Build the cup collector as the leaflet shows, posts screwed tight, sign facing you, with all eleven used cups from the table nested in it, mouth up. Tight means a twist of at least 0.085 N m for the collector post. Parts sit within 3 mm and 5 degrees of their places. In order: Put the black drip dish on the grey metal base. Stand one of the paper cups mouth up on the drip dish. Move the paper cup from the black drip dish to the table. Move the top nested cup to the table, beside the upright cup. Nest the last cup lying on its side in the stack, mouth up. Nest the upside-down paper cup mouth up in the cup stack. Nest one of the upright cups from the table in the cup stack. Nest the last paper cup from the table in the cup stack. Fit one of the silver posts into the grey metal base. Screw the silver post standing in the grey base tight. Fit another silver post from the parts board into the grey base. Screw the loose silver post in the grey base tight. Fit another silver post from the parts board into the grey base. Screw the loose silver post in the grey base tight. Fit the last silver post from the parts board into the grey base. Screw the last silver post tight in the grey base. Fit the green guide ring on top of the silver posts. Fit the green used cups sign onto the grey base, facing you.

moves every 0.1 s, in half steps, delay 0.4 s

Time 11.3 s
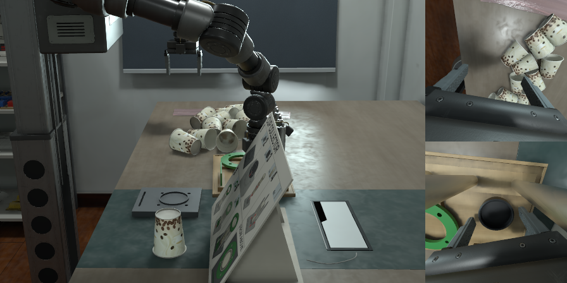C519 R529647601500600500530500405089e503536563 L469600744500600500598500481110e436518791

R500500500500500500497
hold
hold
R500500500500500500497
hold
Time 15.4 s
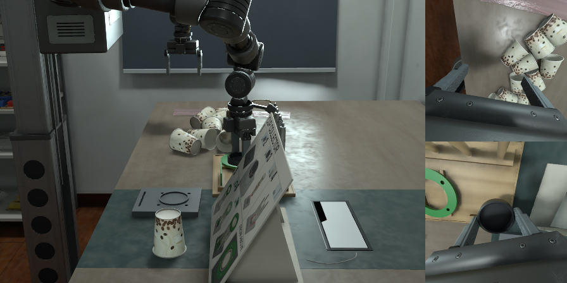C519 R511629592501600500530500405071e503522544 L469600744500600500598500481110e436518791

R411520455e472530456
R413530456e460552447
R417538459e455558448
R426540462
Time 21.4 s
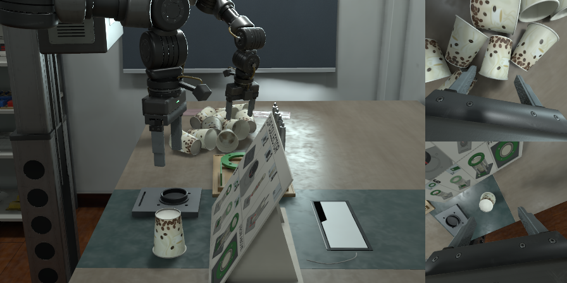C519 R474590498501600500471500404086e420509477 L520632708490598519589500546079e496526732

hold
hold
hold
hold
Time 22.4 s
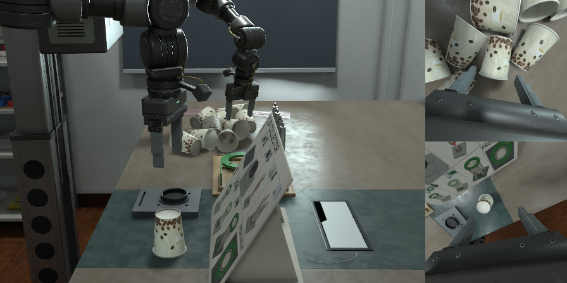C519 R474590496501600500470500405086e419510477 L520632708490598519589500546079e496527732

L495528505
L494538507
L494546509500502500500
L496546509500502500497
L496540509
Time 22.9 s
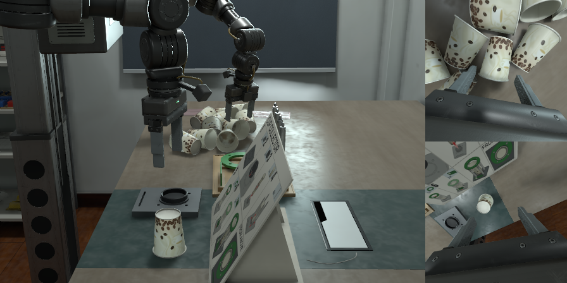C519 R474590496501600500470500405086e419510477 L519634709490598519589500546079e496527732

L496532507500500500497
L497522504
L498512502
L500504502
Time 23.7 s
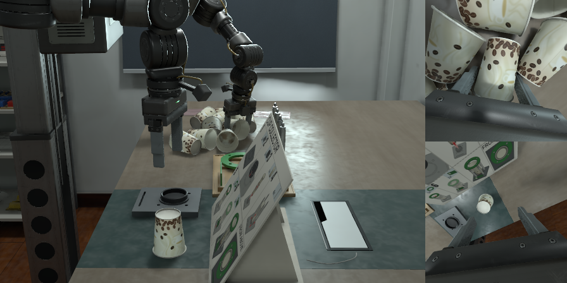C519 R474590496501600500470500405086e419510477 L518647711490598519589500546074e494537730

L500500500498500500497
hold
hold
hold
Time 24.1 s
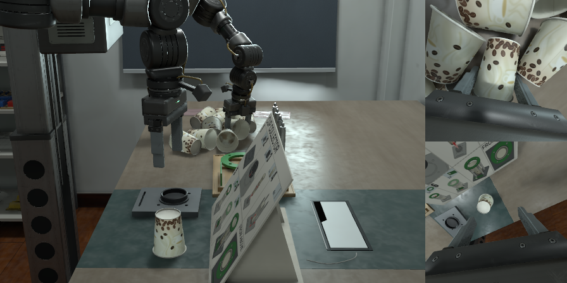C519 R474590496501600500470500405086e419510477 L518647711491598519589499546070e494537730

L500500500500500500497
L500500500500500500496
hold
hold
hold
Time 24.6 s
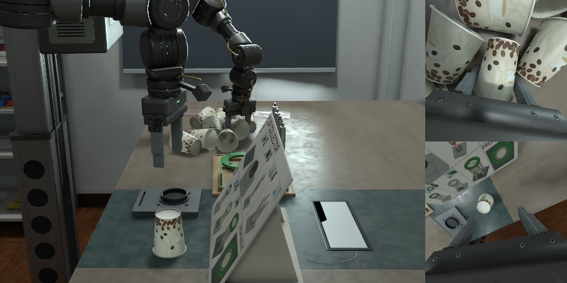C519 R474590496501600500470500405086e419510477 L518647711491598518589500546066e493537730

L500492500500500500497
L500482500500500500496
L500466500
L498454500
L500446502
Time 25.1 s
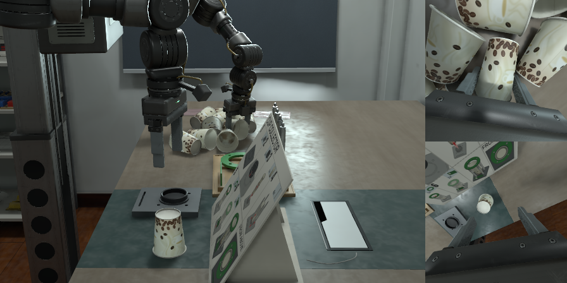C519 R474590496501600500470500405086e419510477 L518647711491598518589500546063e493537731

L500448502e508460512
L500460500
L500474500500500502497
L500488500500500502496
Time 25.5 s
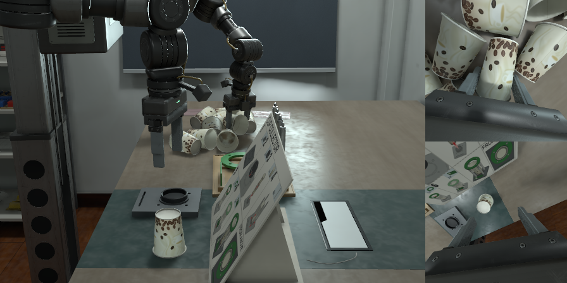C519 R474590496500600500470500405086e419510477 L518639711491598518589499546060e494531734

L500496502502500502509
hold
L500500500500500500497
hold
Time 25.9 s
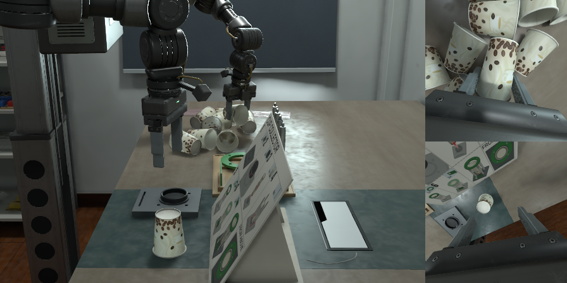C519 R474590496500600500470500405086e419510477 L518632711491598518589500546060e495526735

hold
L500500500500500500496
L500500500500500500509
L500500500500500500497
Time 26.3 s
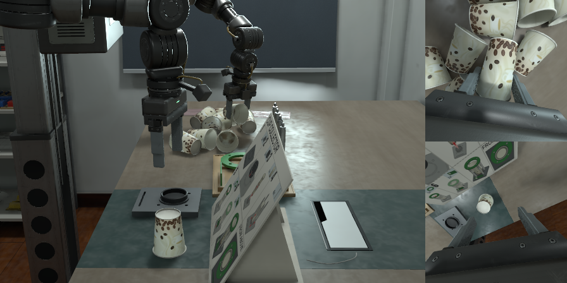C519 R474590496501600500470500405086e419510477 L518632711490598519589500546060e495526735

L500500500500500500496
L500500500500500500509
L498500500500500500497
L497496495498500498500
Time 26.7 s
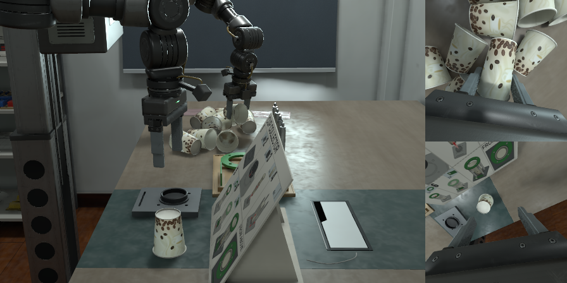C519 R474590496501600500470500405086e419510477 L518632711490598519589500546057e495526735

L495492485496500497500
L490484467491500496500
L481474443485500493500
L475466423480500490500
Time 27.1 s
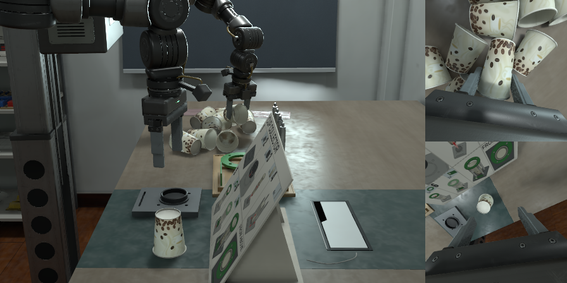C519 R474590496501600500470500405086e419510477 L518632711490598518589500546057e495526735

L470462408478500489500
L466460397474500487500e498490508
L465462391472500486500
L463464390472500486500
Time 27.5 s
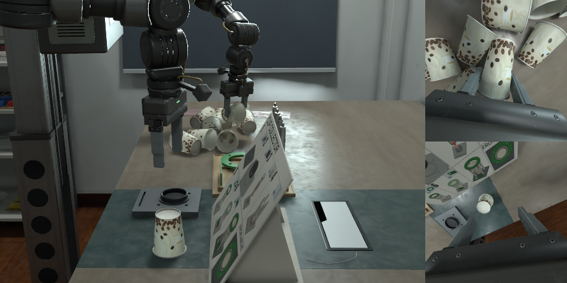C519 R474590496500600500470500405086e419510477 L515628703495599511589500546055e494525737

L465470391472500488500
L464474388470500488500
L464476388470500486500e505522476
L464480388472500486500
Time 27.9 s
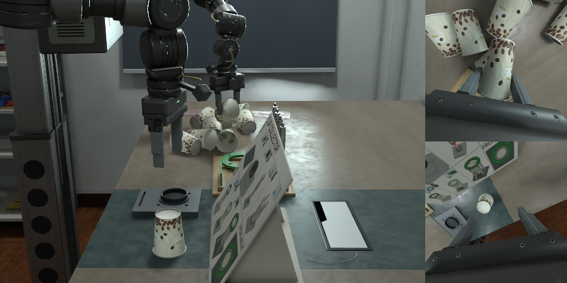C519 R474590496500600500470500405086e419510477 L507619679505599491589499546055e494523739

L464484387470500486500
L464488387470500486500
L462490388470500486500e496554458
L462492388470500486500e493558456
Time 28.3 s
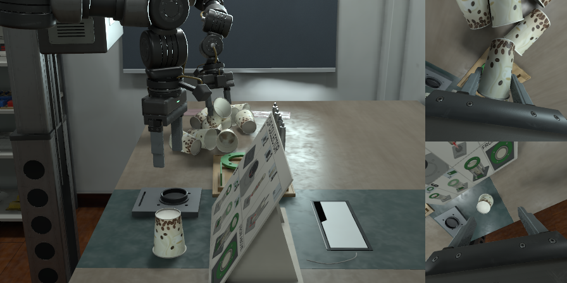C519 R474590496501600500470500405086e419510477 L500614656515595472589500546055e495528734

L461494390470500486500
L462496388471500484500
L464498388471500484500e466588458
L462502388471500484500e457592459
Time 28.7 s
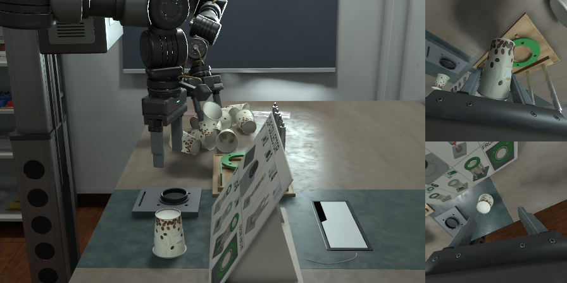C519 R474590496501600500470500405086e419510477 L493612633524585453589500546055e494539725

L461504390471500484500e450592455
L463512392470500486500e445590448
L464518395470500486500e444580435
L466528397473500484500e442574423
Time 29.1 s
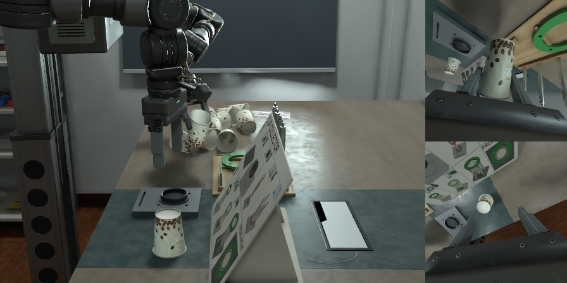C519 R474590496501600500470500405086e419509477 L485612610532571438589501546055e489555716

L465536399473500482500e438566414
L468540408475500485500e438558416
L472538419476500487500e438548424
L478534438482500488500e445536440
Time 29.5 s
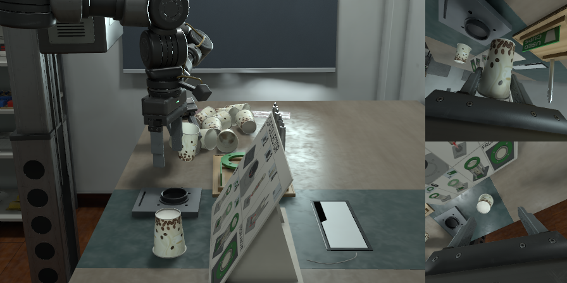C519 R474590496501600500470500405086e419509477 L478615589538555425589501546055e478571703

L484526458487500491500e460524457
L490516478
hold
hold
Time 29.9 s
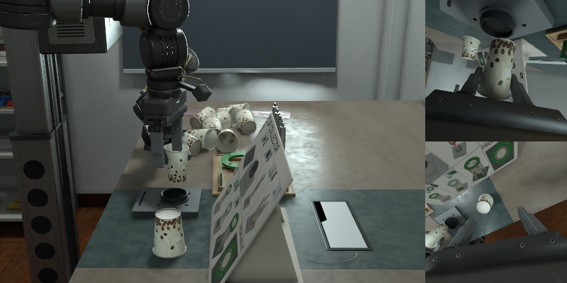C519 R474590496501600500470500405086e419510477 L473622573542541419589501546055e469579691

hold
hold
L500500500
L500502500
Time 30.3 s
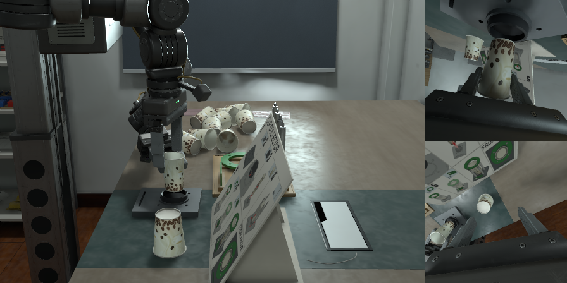C519 R474590496501600500470500405086e419510477 L471624569543537417589500546055e463583684

L500504502502500500500
L500510502504500501500
L499516504505500503500
L500524502
L500528502504500501500
L500524502
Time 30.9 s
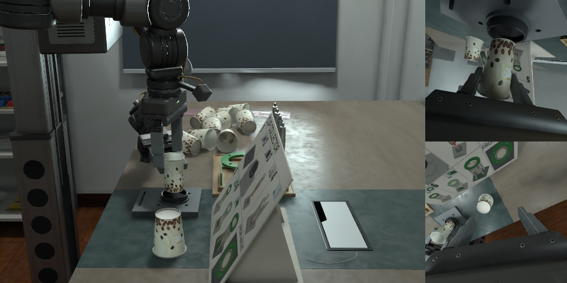C519 R474590496501600500470500405086e419510477 L471625569543537418589500546055e463583685

L500514502
L500508500500500500533
L500504500
hold
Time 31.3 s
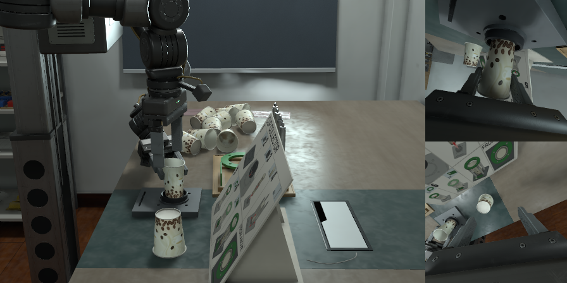C519 R474590496501600500470500405086e419510477 L471630569542540419589500546055e461584684

hold
hold
hold
hold
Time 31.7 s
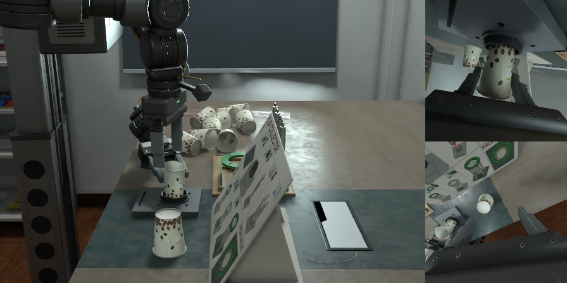C519 R474590496501600500470500405086e419510477 L471632569542540419589500546075e461584684

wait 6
L497490505
L494476511
L490454520e524486521
L488436528e531480529
L491430543504502503500e539476541
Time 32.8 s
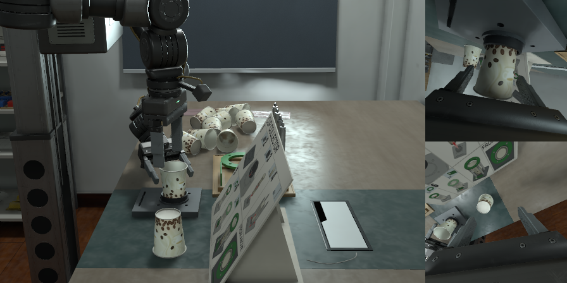C519 R474590496501600500470500405086e419510477 L471631569542540419589500546088e461584684

L497434556507504504497e546470554
L510452571515508507500e557458569
L522472582520510510500e566442579
L534490593526512511500e573424584
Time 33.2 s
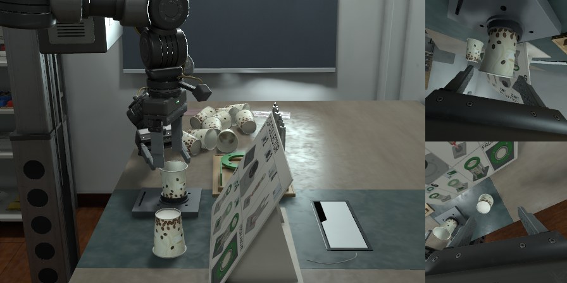C519 R474590496501600500470500405086e419509477 L468620575542541419589500546088e467581690

L541502598530516512497e572408578
L546508603534516513500e570396567
L545510607536516513500e565390554
L545510607536516513500e555390542
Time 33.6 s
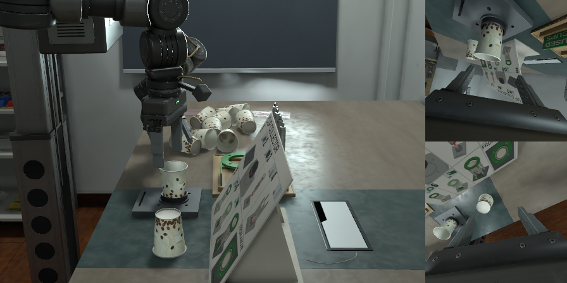C519 R474590496501600500470500405086e419510477 L471613589535552422591500541085e476574701

L547510610536514512497e545394538
L547512610536514512500e536400532
L545514609537516510500e527412528
L547514610537516510500e520420524
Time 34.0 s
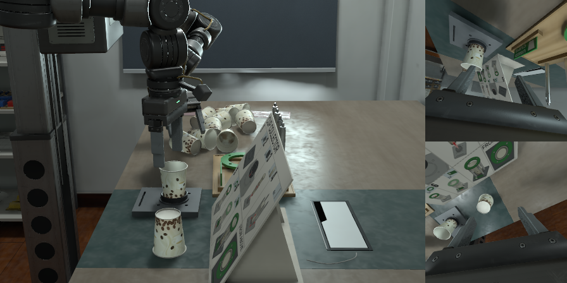C519 R474590496500600500470500405086e419510477 L481614612521572434596499529082e491550718

L547514612537514508500e514428519
L547516612538514506500
L547518610538514506500
L547520610538514506500
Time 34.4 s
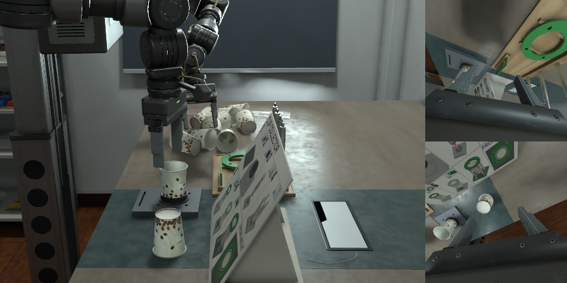C519 R474590496501600500470500405086e419510477 L490616634510587452598500519079e497532724

L547522608536514503500
L546526603534514503500e506474493
L542532596530512502500e507480487
L533538576526510501500e506496483
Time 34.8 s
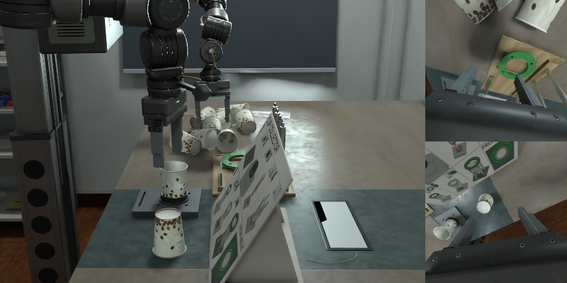C519 R474590496501600500470500405086e419510477 L498619653503596472599500510079e498524727

L524540554518508500500e500518488
L514536529511504498500e497528493
L505530515e496528497
L501516504502500498500e499516496
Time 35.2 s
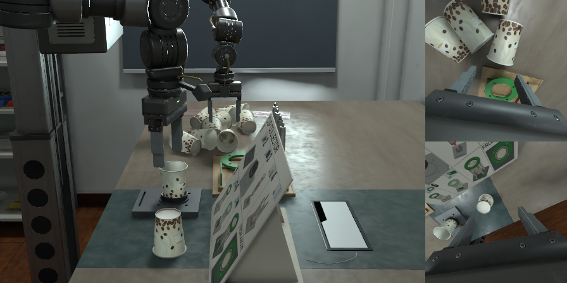C519 R474590496501600500470500405086e419510477 L507626675500600495600500500079e499519726

Le498510500
hold
hold
hold
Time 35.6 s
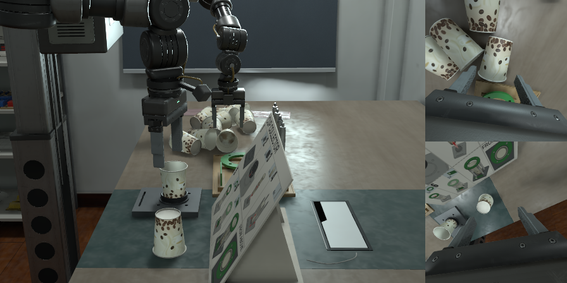C519 R474590496500600500470500405086e419510477 L509632679500600500600500498079e499523725

R499498506498496498500
R498498512499492496500
R497500524498484491500
R495500534498478487500
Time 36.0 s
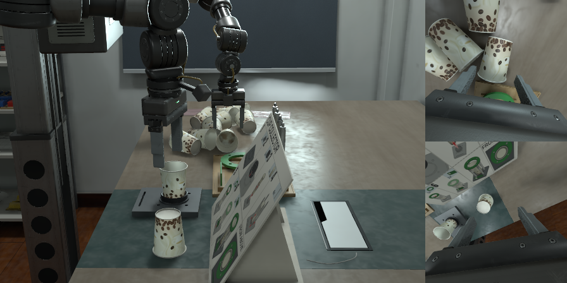C519 R474590496500600500470500405086e419509477 L509632679500600500600500498079e498524725

R494500542497472483500
R494498548498468481500
R494498552498466481500
R493498554500464482500
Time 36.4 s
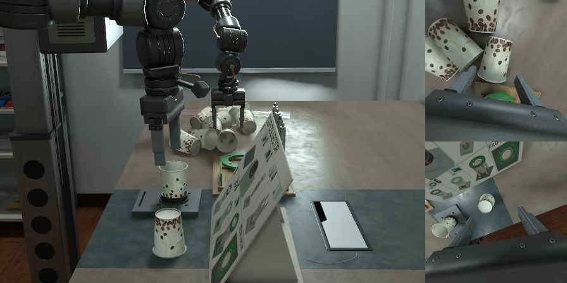C519 R474590501506600499480500402086e417510476 L509632679500600500600500498079e498524725

R495500554502464480500
R495500554504466480500
R493502554504466480500
R493502554504466480500
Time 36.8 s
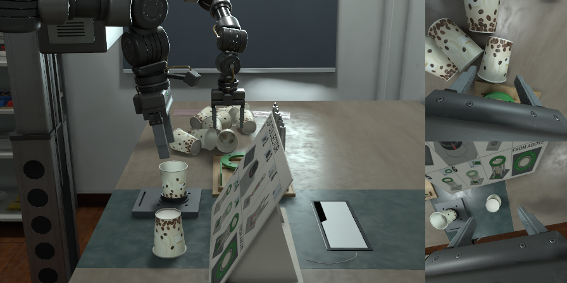C519 R472589511519598500504499400086e411511476 L509632679500600500600500498079e498524725

R495504546505472485500
R495504534504480489500
R496504528504484491500
R496504528504484491500e489480502
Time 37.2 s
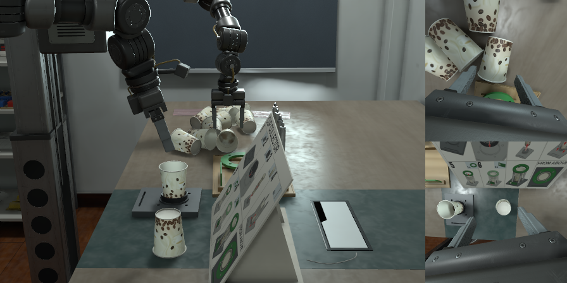C519 R471590522531595508527499404086e404513477 L509632679500600500600500498079e498524725

R495508534506478491500e498456498
R492512541506474489500e503454496
R493514545509472486500e498470498
R492520549511470484500e494492499
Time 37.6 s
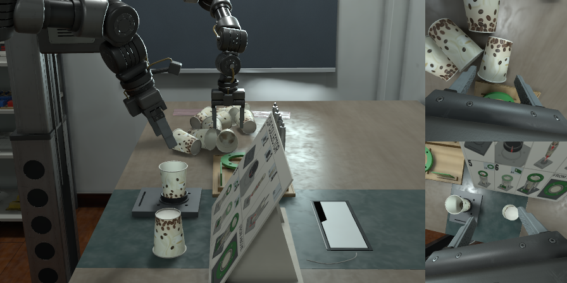C519 R471591528537592515540499408086e401512477 L509632679500600500600500498079e498524725

R493524554512468482500e500506498
R490530557513466484500
R488534557513464484500 L500500500
R488538559515464485500
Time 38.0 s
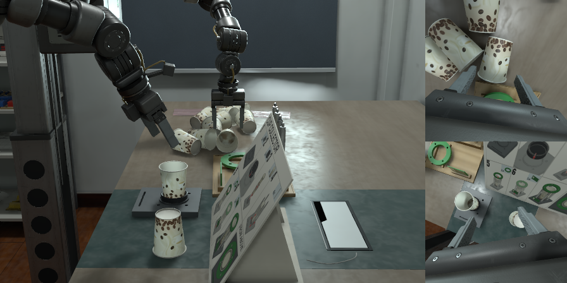C519 R469594537540587528557500418086e401506477 L509632679500600500600500498079e498524725

R488542559515466487500e566518497
R488548559515466489500
R491552555514470491500
R496554550512476492500e575548511
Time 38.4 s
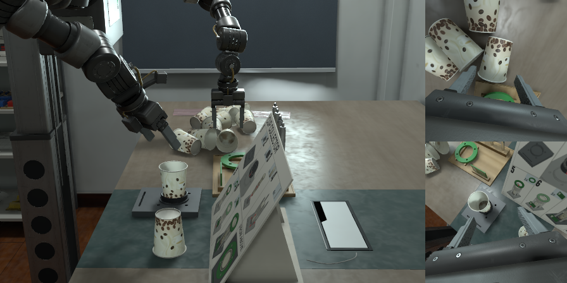C519 R467601549541580545575499434086e407509477 L509632679500600500600500498079e499524725

R500548541509484496500
R500538529
R505522517502496498500
hold
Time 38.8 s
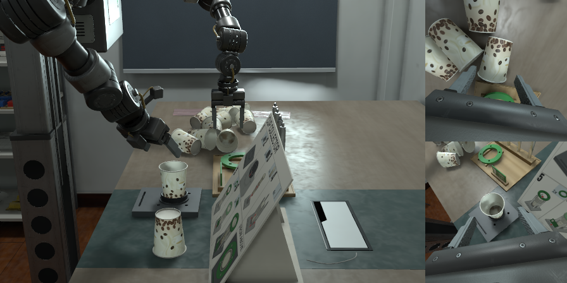C519 R465610558535573559586499449086e419513477 L509632679500600500600500498079e498524725

R500502502
hold
hold
hold
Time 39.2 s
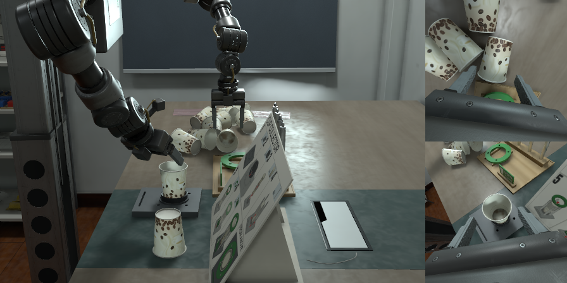C519 R466616564533570563589499454086e429521479 L509632679500600500600500498079e498524725

hold
R500500500
R500500498
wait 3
R503506505
R506516511
R509530518
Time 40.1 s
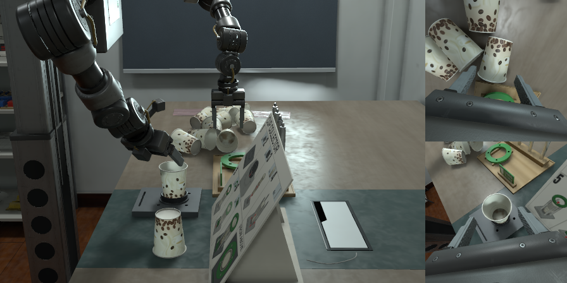C519 R466617564533570563589499454086e429521479 L509632679500600500600500498079e498524725

R513540525500500500497
R518548532
R518550532
R515544528500500500497
R512536523
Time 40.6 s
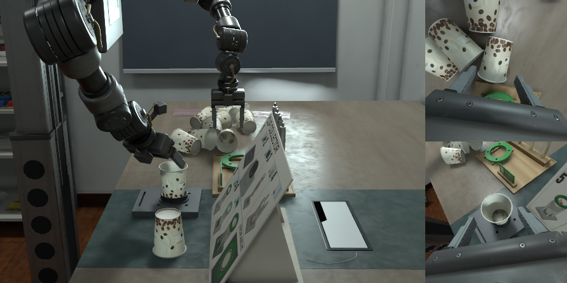C519 R467620565533570563589499454086e433524480 L509632679500600500600500498079e498524725

R507524514
R502512509
R502506502
R500502502
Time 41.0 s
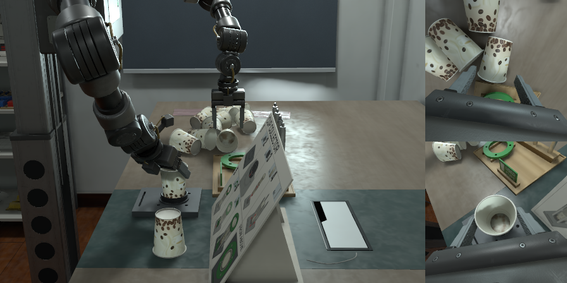C519 R470629572533570564589500455080e441534485 L509632679500600500600500498079e498524725

hold
R498498500500500500497
R498500500500500500496
hold
